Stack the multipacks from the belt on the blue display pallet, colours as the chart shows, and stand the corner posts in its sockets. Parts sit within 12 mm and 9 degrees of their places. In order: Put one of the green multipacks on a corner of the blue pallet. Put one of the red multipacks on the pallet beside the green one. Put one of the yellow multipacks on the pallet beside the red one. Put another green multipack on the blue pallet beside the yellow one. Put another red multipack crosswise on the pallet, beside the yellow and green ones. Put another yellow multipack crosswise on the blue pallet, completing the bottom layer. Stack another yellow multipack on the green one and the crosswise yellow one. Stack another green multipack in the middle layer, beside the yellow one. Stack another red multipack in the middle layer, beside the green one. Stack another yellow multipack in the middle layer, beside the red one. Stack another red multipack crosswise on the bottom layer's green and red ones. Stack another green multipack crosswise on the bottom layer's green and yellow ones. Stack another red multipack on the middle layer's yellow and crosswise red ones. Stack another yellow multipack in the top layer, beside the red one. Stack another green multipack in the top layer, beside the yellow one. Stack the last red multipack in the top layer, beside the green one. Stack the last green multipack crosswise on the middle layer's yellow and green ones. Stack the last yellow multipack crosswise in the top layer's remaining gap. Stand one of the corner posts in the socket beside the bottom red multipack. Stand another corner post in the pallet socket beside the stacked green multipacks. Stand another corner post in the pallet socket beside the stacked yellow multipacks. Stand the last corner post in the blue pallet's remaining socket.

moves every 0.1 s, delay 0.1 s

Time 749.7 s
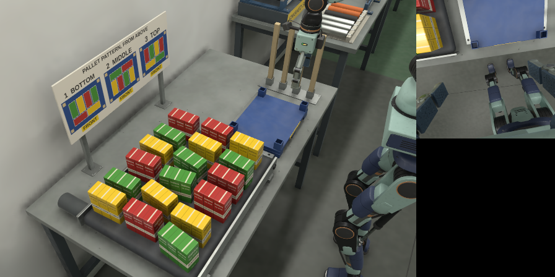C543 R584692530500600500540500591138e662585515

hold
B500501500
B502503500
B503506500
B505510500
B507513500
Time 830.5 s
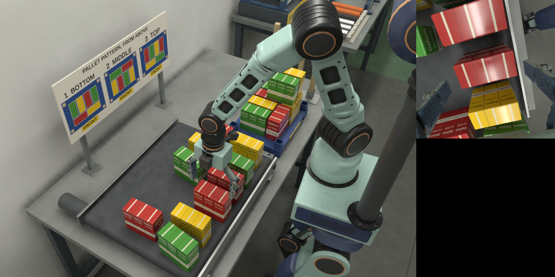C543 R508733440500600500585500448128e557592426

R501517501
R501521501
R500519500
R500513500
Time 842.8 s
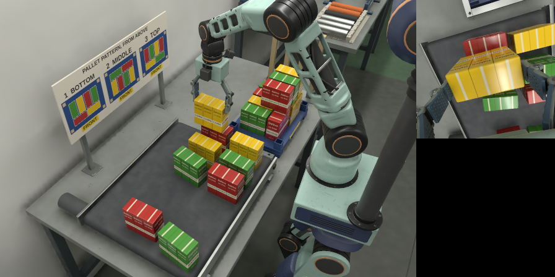C543 R508710515500600499586500449113e549596452

R552502533
R553502529
R556504526
R555504522
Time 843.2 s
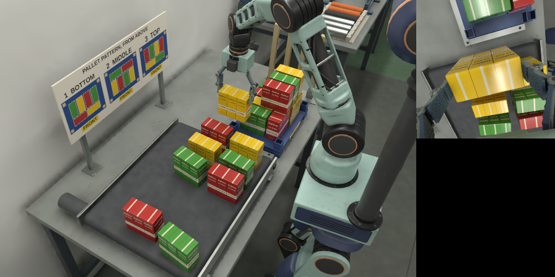C543 R530711530500600499586500449113e555595460

R556506519
R554508515
R542509510
R526509505
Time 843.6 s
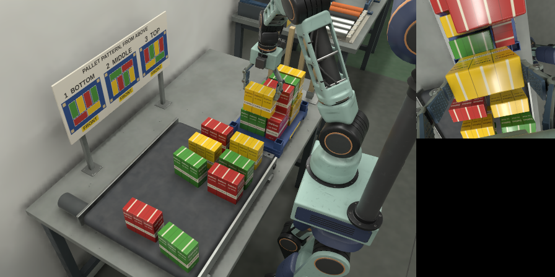C543 R555715539499600499586500449113e560595468

R512505502
hold
hold
hold
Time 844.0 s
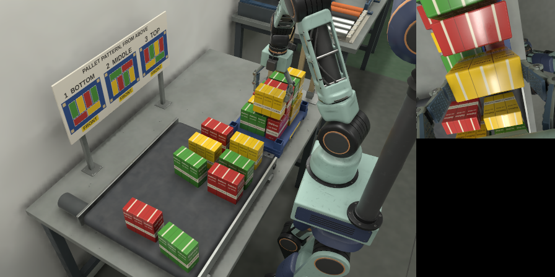C543 R562718541500600500586500449113e561595471

R503504504
R506509509501500500500
R505511508
R503509504
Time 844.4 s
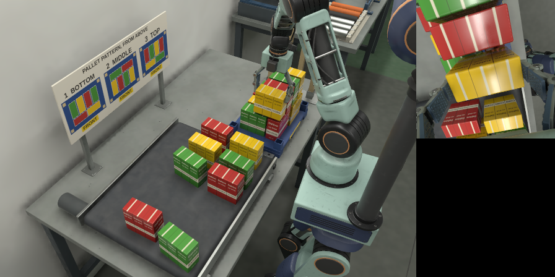C543 R563721543500600500586500449113e561597474

R501506501
R501504500500500499510
R501502500
R500501500501500500500
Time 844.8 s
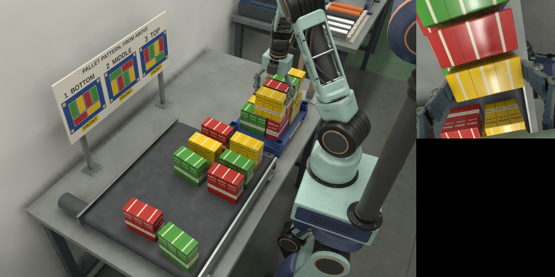C543 R563724544500600500586500449115e559599476

R500500500
R500498499
R500489499
R499479498
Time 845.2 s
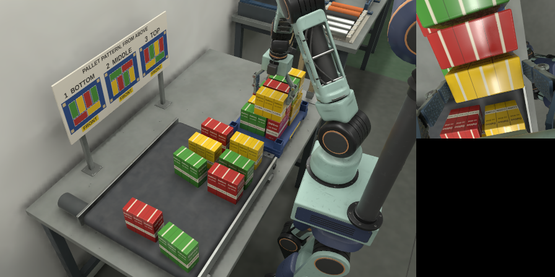C543 R564724544500600501586500449124e559598476

R491477490
R481482480e502490476
R469491467e500490471
R461498457499500500504
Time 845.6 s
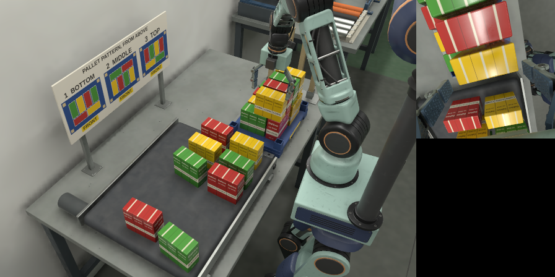C543 R560715540500600501586500449124e562594468

R459502454
R457504453
R456505452499499500500
R457505453
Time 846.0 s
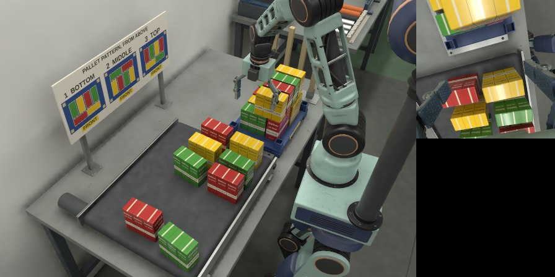C543 R542716520501600501586500449128e563590455

R457506453
R457506453
R457506453499499501500
R457506453
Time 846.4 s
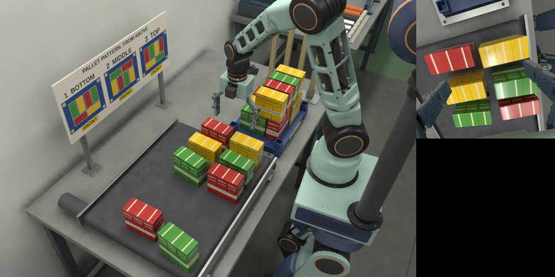C543 R524718499501600501587499450128e561590446

R458507454
R457507453
R457507453e482510478
R458507453e481512477
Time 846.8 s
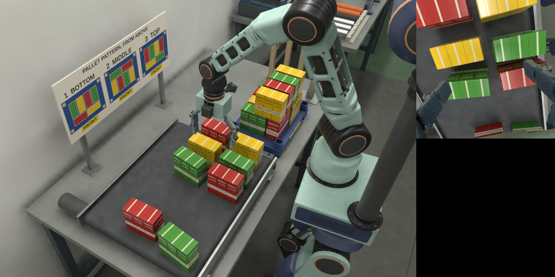C543 R506721479501600501587500451128e555592438

R458507454e481513478
R457508454499499501500
R457508452
R458508453
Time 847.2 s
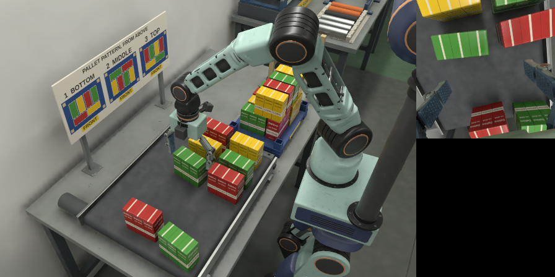C543 R487724458501600501587499451128e546598427

R459508455
R458509454
R458510454
R460510456499499501500
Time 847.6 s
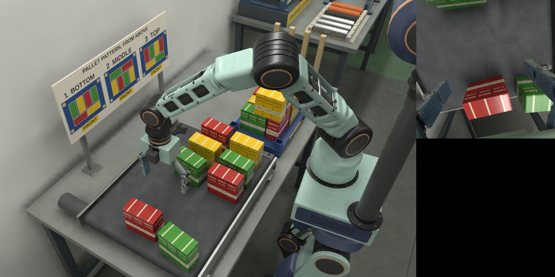C543 R469728438501600500587499451128e537607418

R468510466
R478509477
R490505489
R497501497
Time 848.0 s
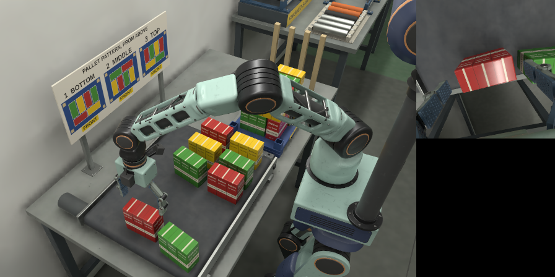C543 R455732422501600500587499452128e529618411

hold
hold
hold
hold
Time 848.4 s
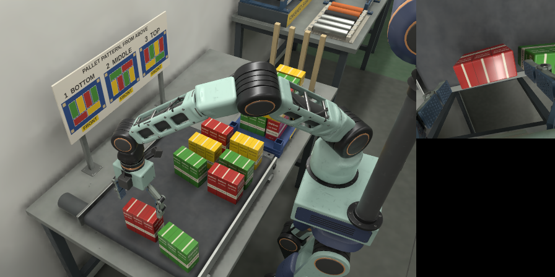C543 R455733421500600500588499452128e529618411

hold
R500500501
hold
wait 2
R500509500
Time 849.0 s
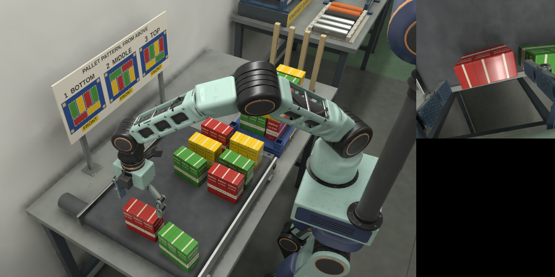C543 R455733422500600500588500452128e529618411

R500518500
R500522500
R500519499
R501513499
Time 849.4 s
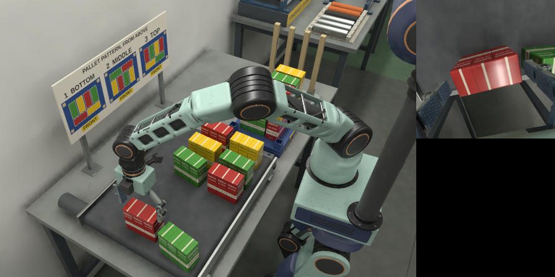C543 R455740422500600500588499452128e527621411

R500507500500500500472
hold
hold
R500500500
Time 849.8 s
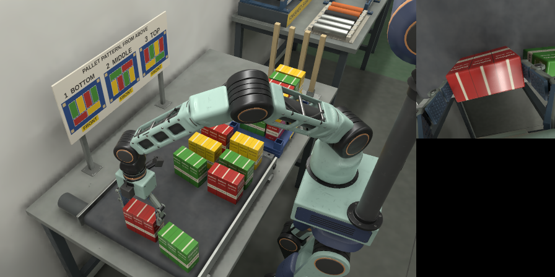C543 R455743421501600500588499452114e525623411

hold
hold
R500498500
R500488500
R500474502501499500500
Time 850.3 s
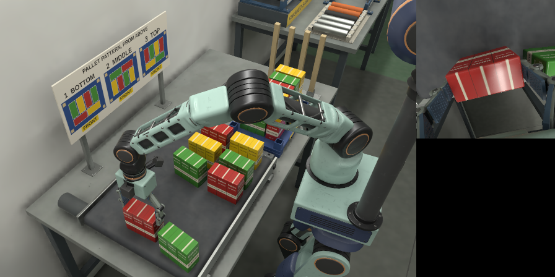C543 R455743421501600500588499452113e525623411

R502456509500495501500
R506446519500490500500
R512450535500488500500
R517461548500487500500
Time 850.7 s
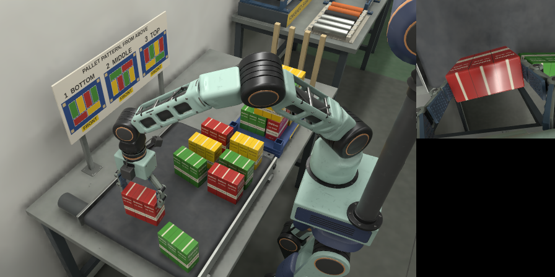C543 R456724427500600500592500461113e531614414

R521473555500487500500e514479525
R523479558500487500500
R525485557500487499500
R525488558501487499500
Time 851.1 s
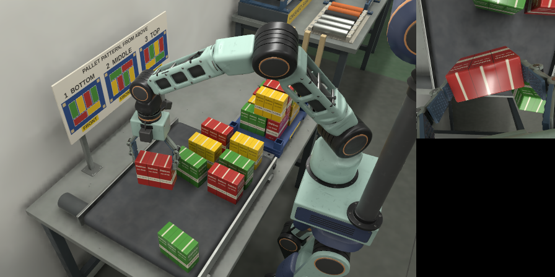C543 R465714451500600500598500480113e539604425

R526490558501487500500
R528491556500488500500
R529493556500488500500
R529494556501487500500
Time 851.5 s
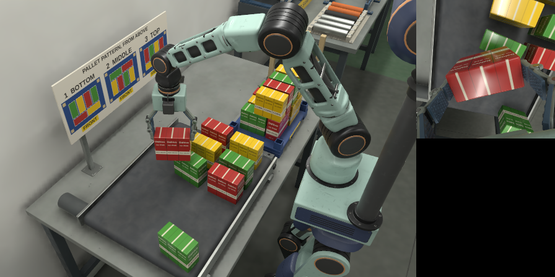C543 R477710477500600499600500500113e544599438

R530495555501487500500
R531495555501487500500
R533497555500487499500
R534498555500487499500
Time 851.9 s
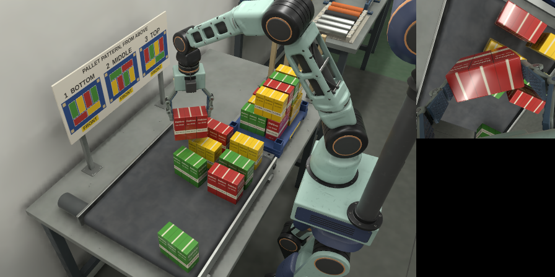C543 R490709501499600500598501520113e547597449

R534498553501487500500
R535498554501487500500
R536499553501487500500
R537500553501487500500e503507526
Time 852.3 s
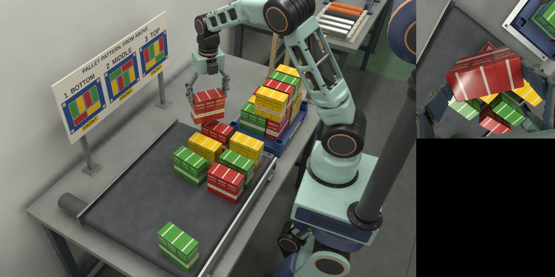C543 R505709525500600499592500539113e550598461

R537499550501488500500
R538500549501488500500
R539500549501487500500
R541501550501487499500
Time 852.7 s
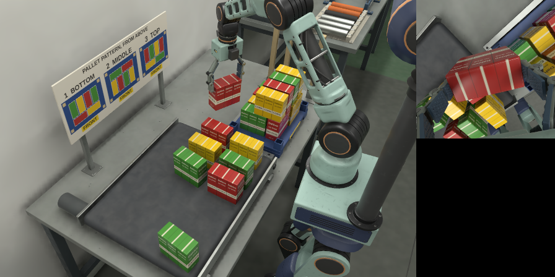C543 R521710547500600499583501556113e552601474

R541501549501487500500
R541502547501487500500
R544503547501487500500
R544504546501487500500
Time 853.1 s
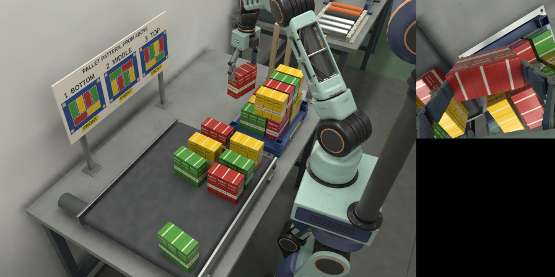C543 R538712569500600499569501572113e557607489

R544505545501487500500
R543507542501487500500
R534510532501490500500
R522510520501494500500
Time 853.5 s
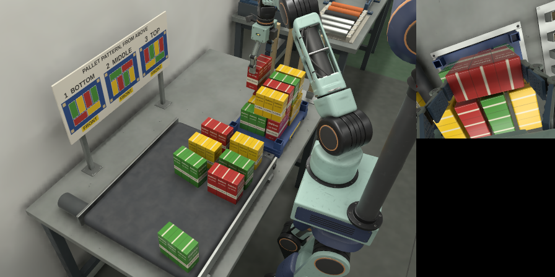C543 R557716588500600499554501584113e566617504

R508505508501497499500
R501500501
hold
R500497500
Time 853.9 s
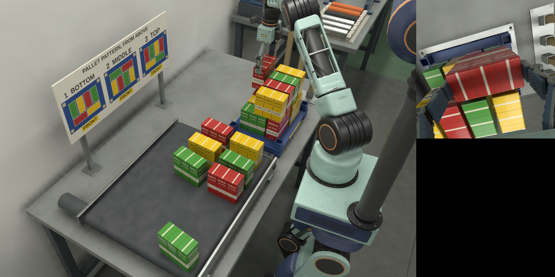C543 R560718591500600499551500586113e569621509

hold
R501499499
R505503496
R509507494
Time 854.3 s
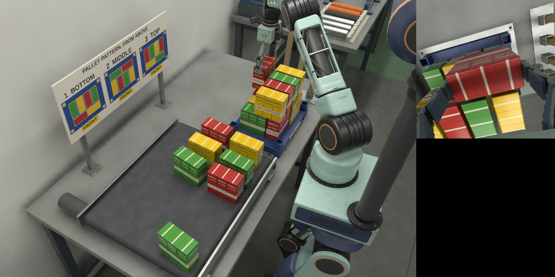C543 R561719591500600500551500586113e569621509

R508510495
R505510497
R502507498
R501504499500500500510
